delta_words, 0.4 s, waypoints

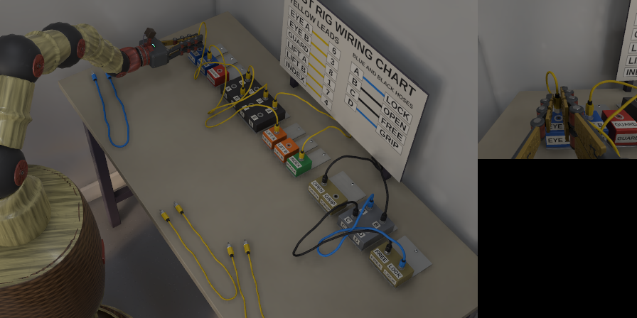R -130 1416 1637, 83 13 54, 55 -2 -84, 13. Base. Camera 1502, 1 78 63, 100 -1 0

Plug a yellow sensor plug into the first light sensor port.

R right 1 down 10 near 1 tipaway 0 close 13 B500500500
